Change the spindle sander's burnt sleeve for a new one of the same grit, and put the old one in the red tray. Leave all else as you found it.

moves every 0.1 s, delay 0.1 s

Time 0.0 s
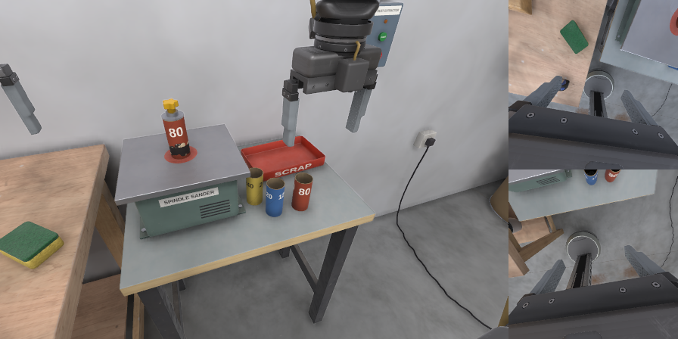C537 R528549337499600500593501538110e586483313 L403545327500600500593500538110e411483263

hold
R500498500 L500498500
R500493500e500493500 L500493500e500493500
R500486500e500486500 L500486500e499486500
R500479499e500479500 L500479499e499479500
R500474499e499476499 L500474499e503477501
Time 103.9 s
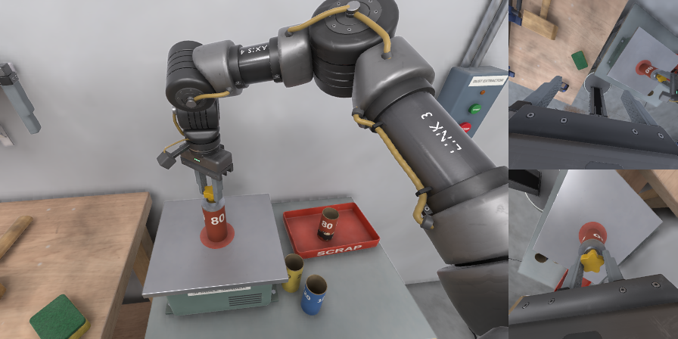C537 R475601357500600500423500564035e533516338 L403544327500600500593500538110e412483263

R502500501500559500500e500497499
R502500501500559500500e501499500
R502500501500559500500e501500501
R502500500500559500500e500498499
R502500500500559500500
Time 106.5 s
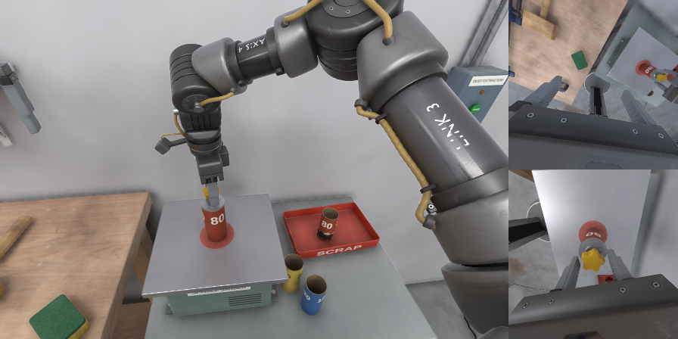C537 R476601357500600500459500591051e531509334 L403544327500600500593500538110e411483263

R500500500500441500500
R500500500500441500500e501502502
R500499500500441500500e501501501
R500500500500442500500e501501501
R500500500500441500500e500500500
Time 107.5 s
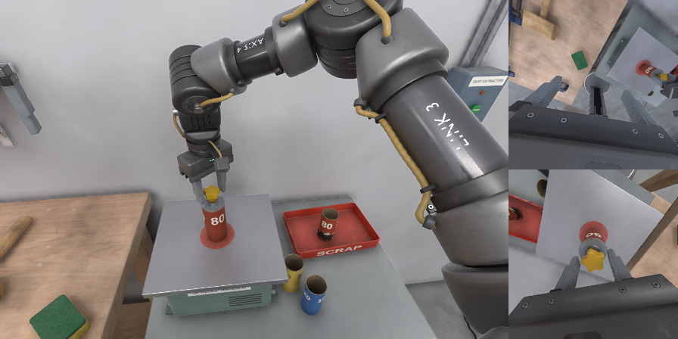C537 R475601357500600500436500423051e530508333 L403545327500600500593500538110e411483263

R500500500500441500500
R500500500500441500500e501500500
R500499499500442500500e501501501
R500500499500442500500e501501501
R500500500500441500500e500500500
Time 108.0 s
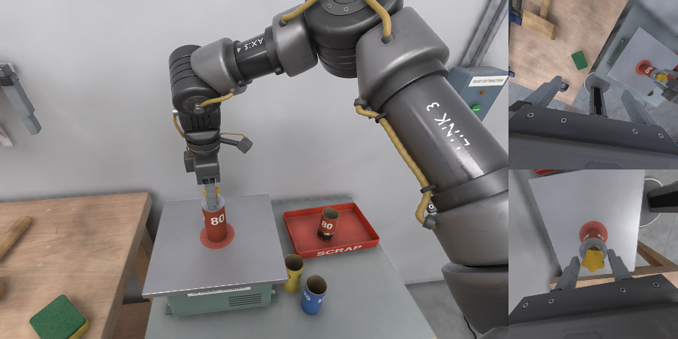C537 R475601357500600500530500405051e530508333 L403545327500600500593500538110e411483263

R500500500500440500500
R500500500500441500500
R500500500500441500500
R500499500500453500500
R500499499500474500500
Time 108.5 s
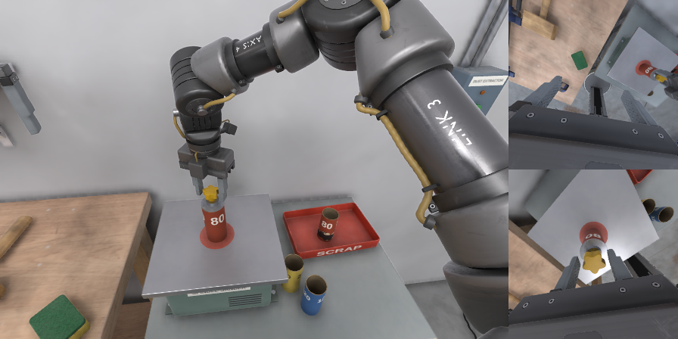C537 R475601357500600500597500474051e529505331 L403545327500600500593500538110e411483263

hold
hold
R500500501500501500460
R500500500500501500460
R500500500500500500460
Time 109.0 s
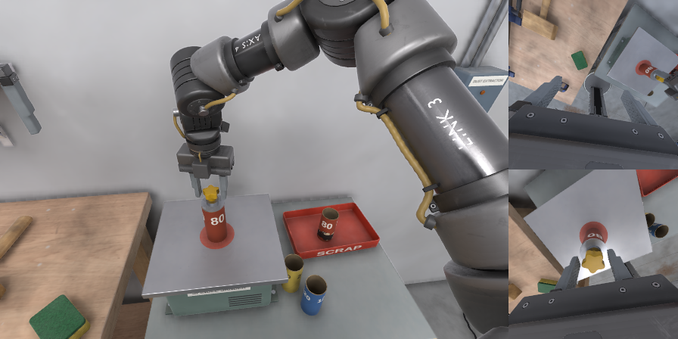C537 R475601357500600500599500487044e528504330 L403545327500600500593500538110e411483263

R500500500500500499462
hold
hold
R501500500500512499500
R501500500500533500500
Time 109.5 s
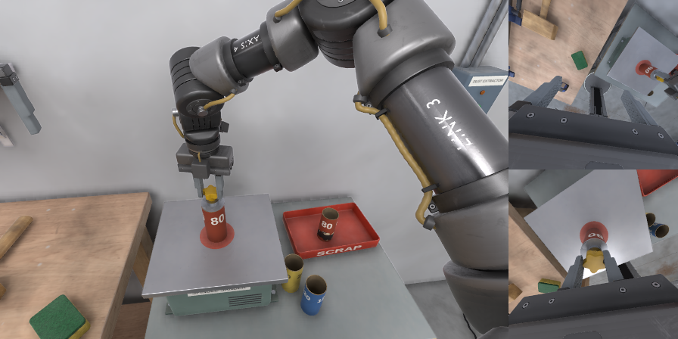C537 R475601357500600500599500486035e528504330 L403545327500600500593500538110e411483263

R501500500500551500500
R501500500500558500500
R501500500500559500500
R501500500500559500500
R501500500500559500500
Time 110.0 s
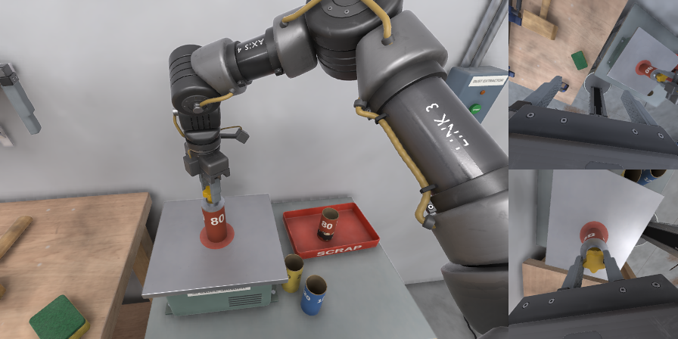C537 R475601357500600500553500415035e531509334 L403545327500600500593500538110e411483263

R501500500500559500500
R501500500500559500500
R501500500500559500500
R501500500500559500500e503507504
R501500500500559500500e502502501
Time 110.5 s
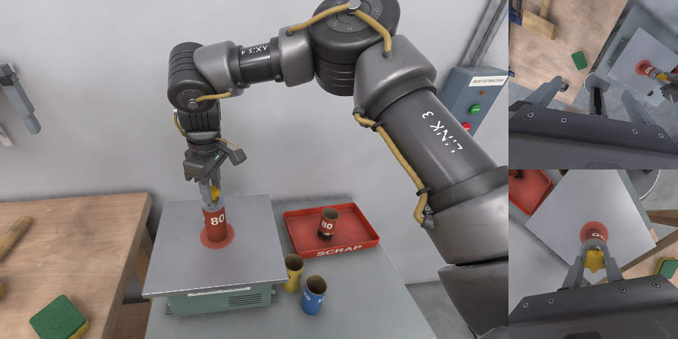C537 R476602357500600500457500410035e533515338 L403545327500600500593500538110e411483263

R501500500500559500500e501498499
R501500500500560500500
R501500500500560500500e501499500
R500500500500559500500e501498499
R500500500501558500500e500496498
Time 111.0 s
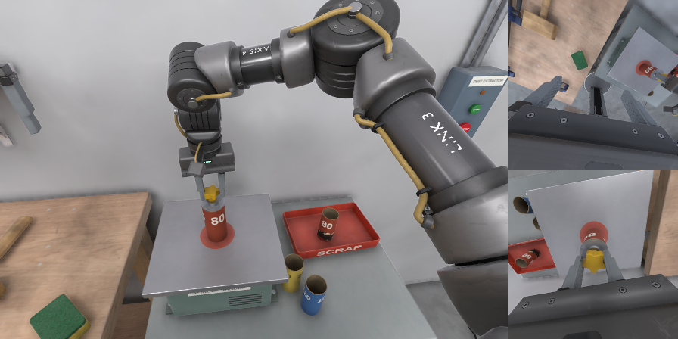C537 R476602357500600500401500489035e533516339 L403544327500600500593500538110e411483263

R500500500501559500500e502500500
R500500501501559500500e501500500
R500500501501560500500e501500500
R500500501501560500500e501500500
R500500501501559500500e501500500
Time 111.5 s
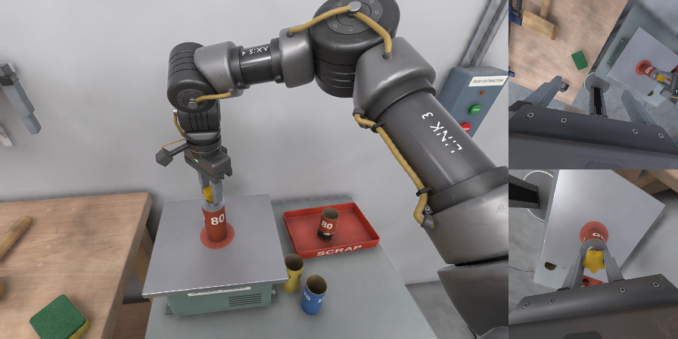C537 R476602357500600499438501578035e533516338 L403544327500600500593500538110e411483263

R501500501501559500500e500498499
R501500501501559500500e500496498
R501500501501559500500
R501500501501559500500e499499499
R501500501501559500500
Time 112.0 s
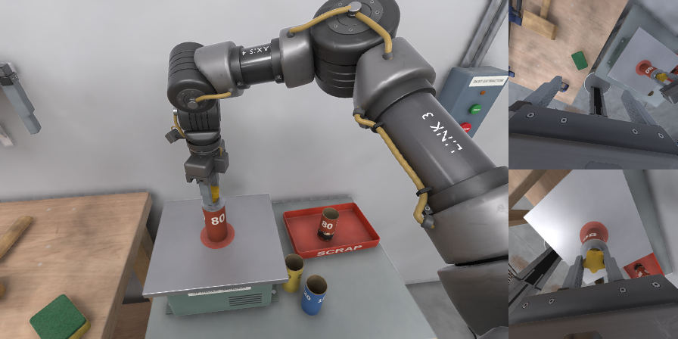C537 R475602357500600499533501594035e533516338 L403544327500600500593500538110e412483263

R501500501501559500500e499504502
R501500501500547500500
R501500501500526499500
hold
hold
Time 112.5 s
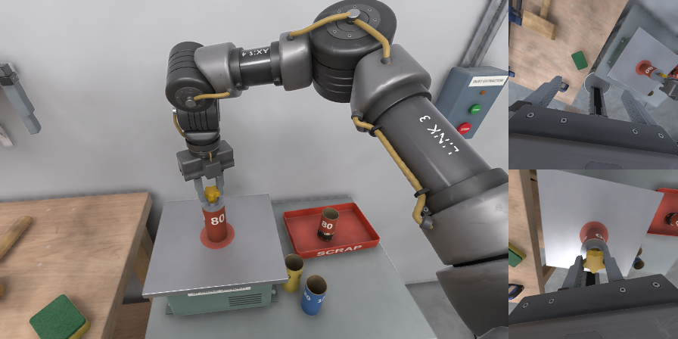C537 R475602357500600500588501548035e533518339 L403544327500600500593500538110e411483263

hold
R502500500500499499516
hold
hold
hold
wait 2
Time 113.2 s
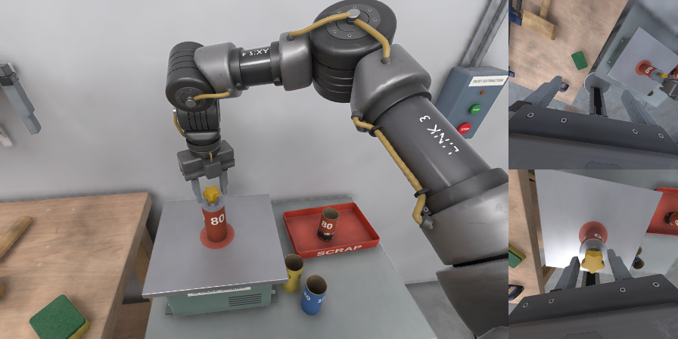C537 R475602357500600500588500548051e533518339 L403544327500600500593500538110e411483263

R499499499500488500500
R499499500500467500500
R500500500500449500500e499488494
R501500500500442500500
R501500499500441500500
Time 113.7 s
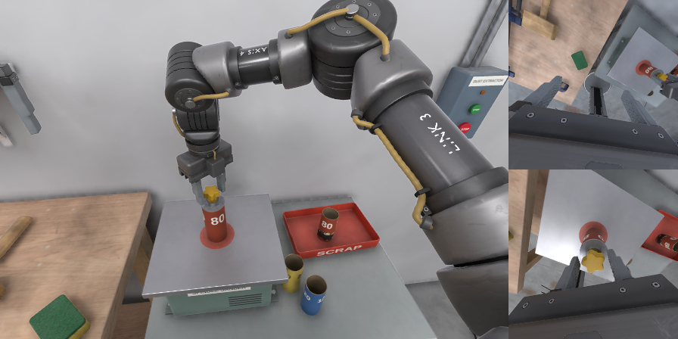C537 R475602357500600500563500577051e532516338 L403545327500600500593500538110e411483263

R500500499500441500500
R500500500500441500500e497487492
R501499500500441500500
R501499500500441500500
R500500500500441500500e499494496
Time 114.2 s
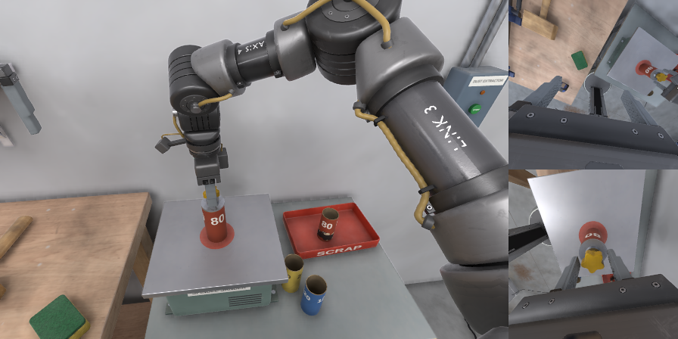C537 R475602357500600500468500595051e531510334 L403545327500600500593500538110e411483263

R500500500500441500500e500499499
R501500500500441500500
R501500500500440500500e501500500
R500500500500442500500e501501501
R500500500500441500500e501502501
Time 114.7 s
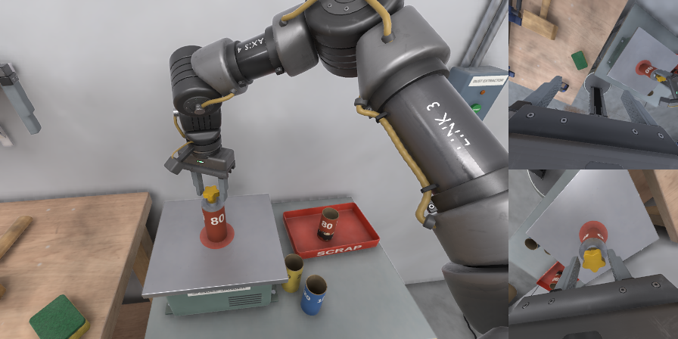C537 R476602357500600500403500524051e530508333 L403544327500600500593500538110e411483263

R501500500500441500500e501501501
R501500500500440500500
R500499500500441500500e500500500
R500499499500441500500e500500500
R500500499500441500500e501501501
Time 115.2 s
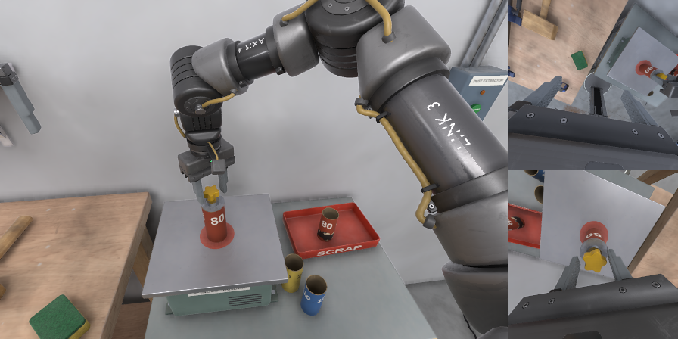C537 R476601357500600500428500430051e530508333 L403544327500600500593500538110e411483263

R501500500500442500500e501500501
R501500500500442500500
R500500500500441500500e500500500
R500500500500441500500e500502501
R500500500500441500500e500502501
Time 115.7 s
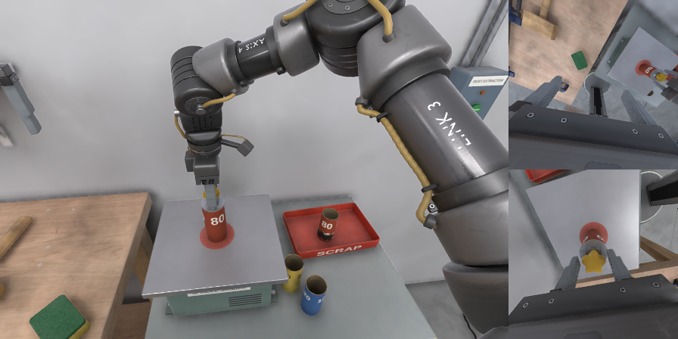C537 R476602357500600500521500402051e531508333 L403545327500600500593500538110e411483263

R501500500500441500500e500500500
R501500500500441500500
R500500500500441500500
R500499499500453500500
R500499499500474500500
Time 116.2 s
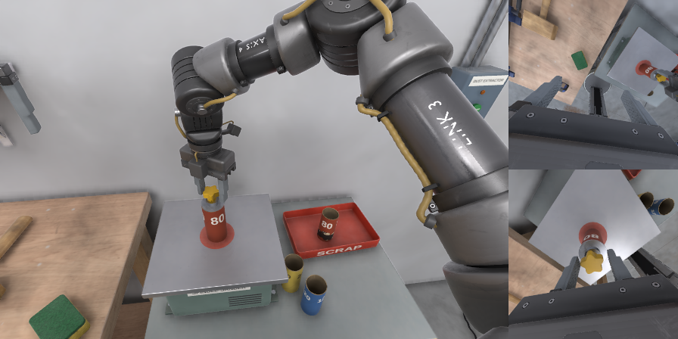C537 R476602357500600500594500466051e530507332 L403544327500600500593500538110e411483263

hold
hold
R500500501500501500460
R500500500500501500460
R500500500500500500460
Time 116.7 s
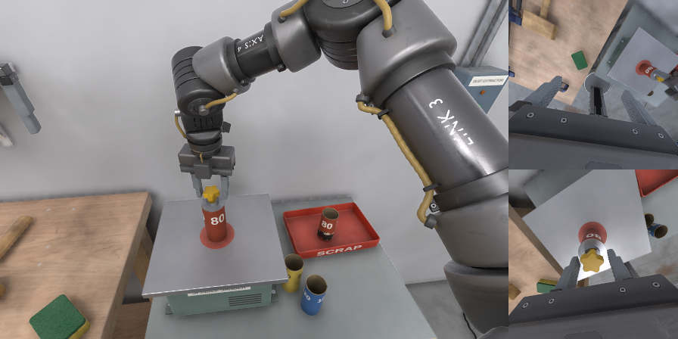C537 R476601357500600500599500488051e530505331 L403544327500600500593500538110e411483263

R500500499500500500460
R500500499500500500490
R500500499500500500490
R500500499500512500490
R500500499500533500500
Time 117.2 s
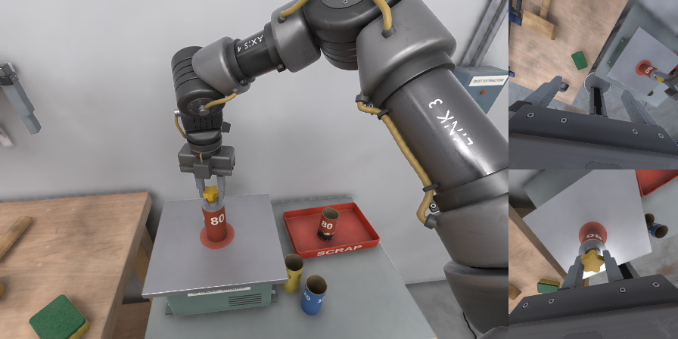C537 R476602357500600500599500487035e530505331 L403544327500600500593500538110e411483263

R500500499500551500500
R500500499500558500500
R500500499500559500500
R499500499500559500500
R499500500500559500500
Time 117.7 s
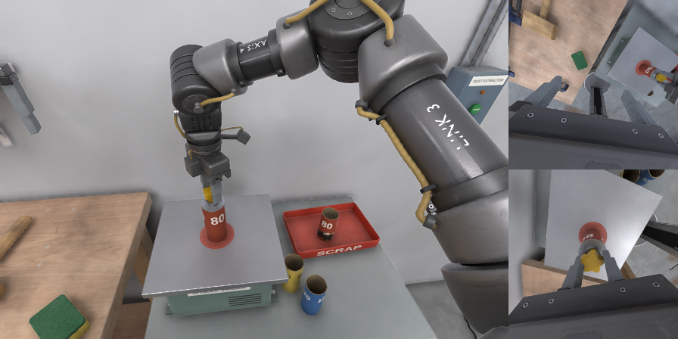C537 R476602357500600500553500415035e532510335 L403544327500600500593500538110e411483263

R499500500500559500500
R499500500500559500500
R499500501500559500500e500506503
R499500501500560500500
R499500501500559500500e498499499
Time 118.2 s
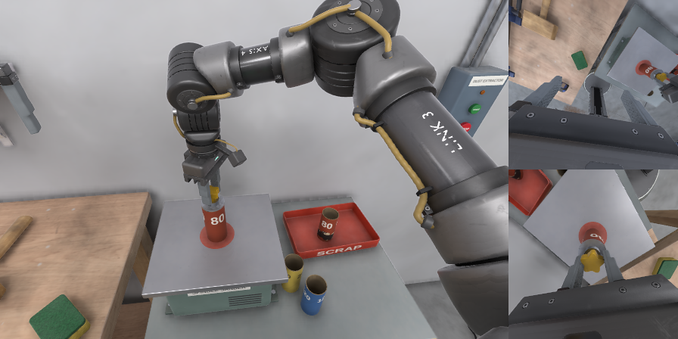C537 R475602356500600500457500410035e533516338 L403544327500600500593500538110e411483263

R499500502500559500500
R500500502500558500500e499498499
R500500502500559500500e500498499
R500500502500559500500e500498499
R501500502500559500500e500500500
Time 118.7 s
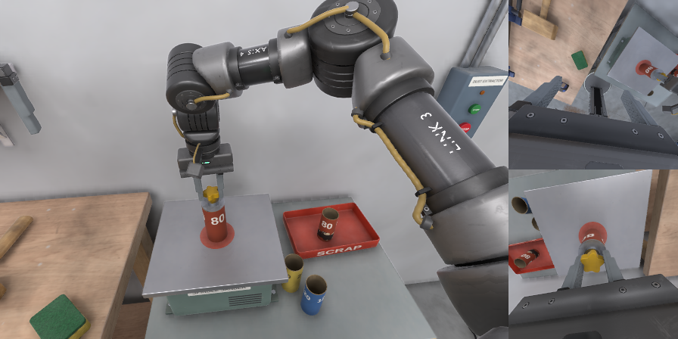C537 R475602357500600500401500489035e532516338 L403544327500600500593500538110e411483263

R501500502500559500500e500500500
R502500502501559500500e501500500
R502500502501559500500e501500500
R502500502500560500500e500498499
R502500501500559500500
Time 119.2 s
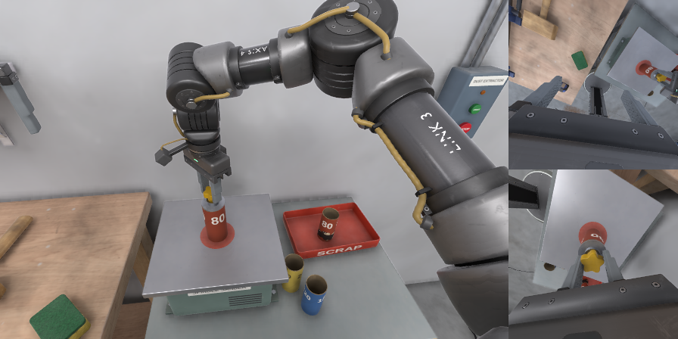C537 R475602357500600500438500578035e533516338 L403544327500600500593500538110e412483263

R502500501501559500500e501499500
R503500501500559500500e500499500
R503500500500559500500e500497499
R503500500500559500500e501500501
R502500499500559500500e501499500
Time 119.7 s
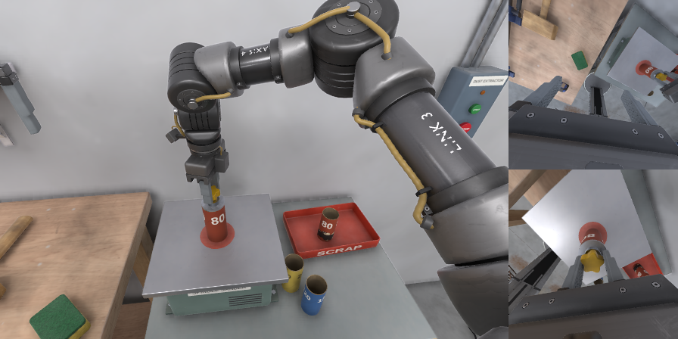C537 R475602357500600500533500594035e533516338 L403544327500600500593500538110e412483263

R502500499500559500500
R502500499500547500500
R502500499500526500500
Re500498499
hold
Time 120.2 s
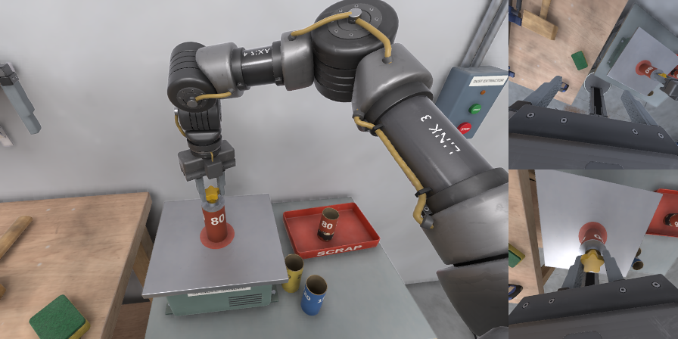C537 R476602357500600500587500549035e534518339 L403545327500600500593500538110e412483263

hold
hold
R501500499500500500516
hold
hold
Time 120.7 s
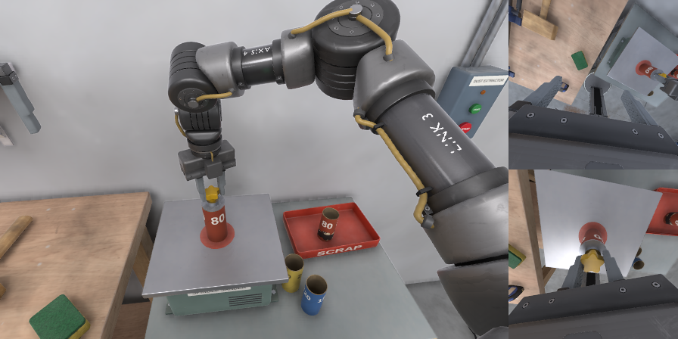C537 R476602357500600500588500548041e534517339 L403544327500600500593500538110e412483263

hold
R500500500500496499500
R499500500500478500500
R499500500500457500500
R500500500500446500500
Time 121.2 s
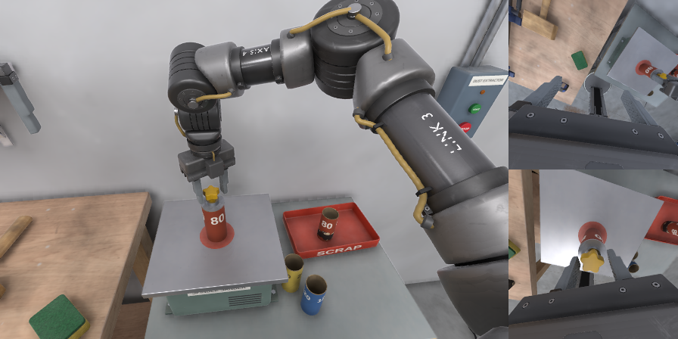C537 R476602357500600500577500563051e533517339 L403544327500600500593500538110e412483263

R501499500500443500500e497487493
R501499500500442500500
R500499499500443500500
R499500499500443500500e496488492
R500500500500443500500
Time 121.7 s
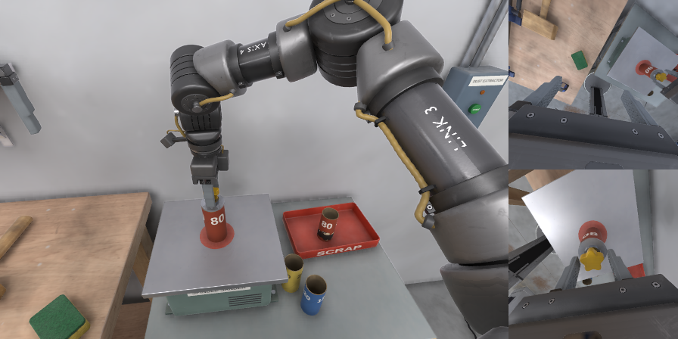C537 R476602357500600500491500600051e532512336 L403544327500600500593500538110e411483263

R500500500500443500500e498493495
R500500500500443500500e500499499
R501500500500443500500
R501499500500443500500e501501501
R500499500500443500500
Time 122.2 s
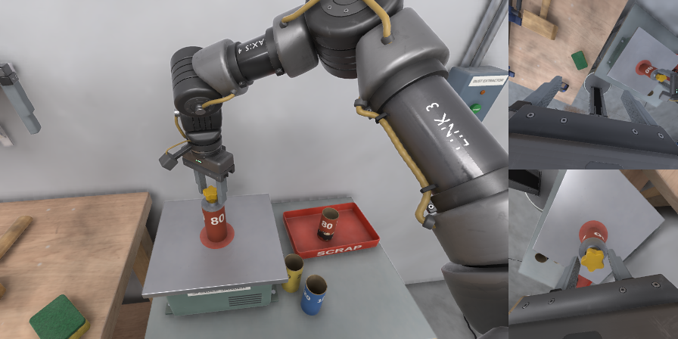C537 R476602357500600500412500548051e530508333 L403544327500600500593500538110e411483263

R500500500500443500500e501502502
R500500500500442500500e501501501
R500500499500446500500
R500500500500465500500e500499499
R500500500500485500500
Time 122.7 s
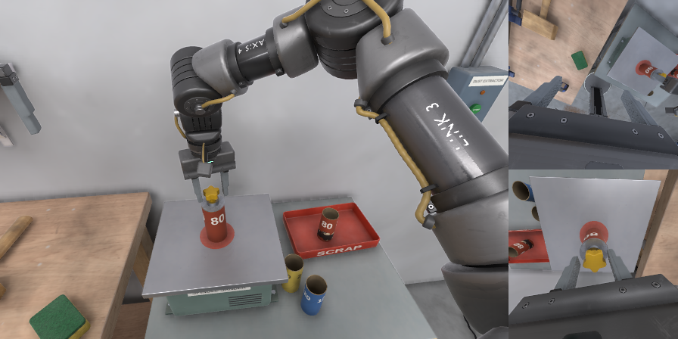C537 R476602357500600500409500458051e531508333 L403545327500600500593500538110e411483263

hold
R500500500500500500460
R500499500500500500460
R500499500500500500460
R500500500500500500460
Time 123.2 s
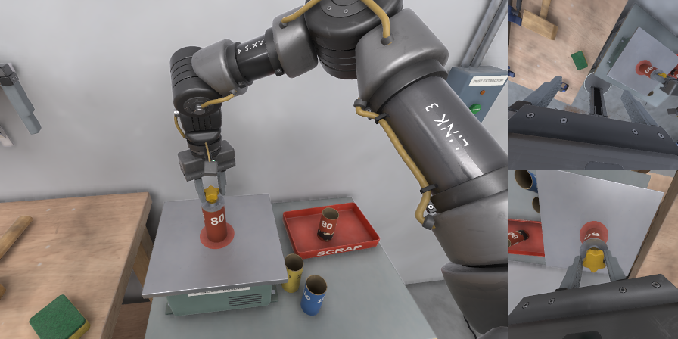C537 R476602357500600500413500451036e530509333 L403544327500600500593500538110e411483263

R501500500
hold
R501500500501504500500
R501500499501521500500
R501500499501541500500
R501500499500553500500
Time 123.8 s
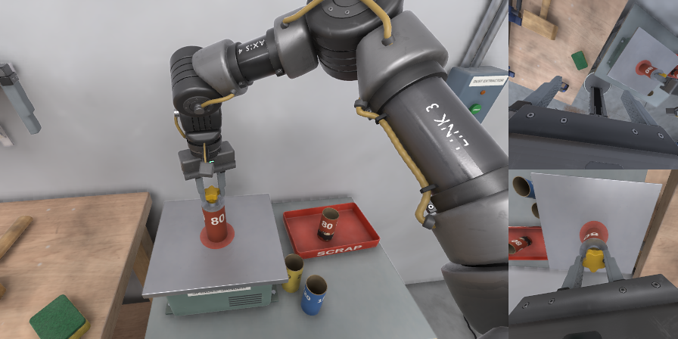C537 R476602357500600500406500467035e531509334 L403545327500600500593500538110e411483263

R501500499500557500500
R500500499500559500500
R500500499500560501500e503511507
R500500499500560501500
R500500501500559500500e501504502
